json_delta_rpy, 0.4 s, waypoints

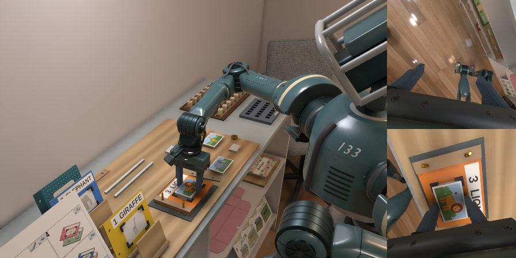R 344 -320 51, 0 0 -100, 72 -69 0, 54. L 393 339 265, 0 0 -100, 0 -100 0, 110. Base. Camera 633 662 827, -25 -83 -49, -96 28 2

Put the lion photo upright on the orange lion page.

{"right": {"position": {"x": 0.1, "y": -0.1, "z": -2.3}, "rotation": {"roll": -0.5, "pitch": -0.2, "yaw": 0.0}, "grip": 0.40}, "left": {"position": {"x": -0.2, "y": -0.1, "z": -0.2}}}
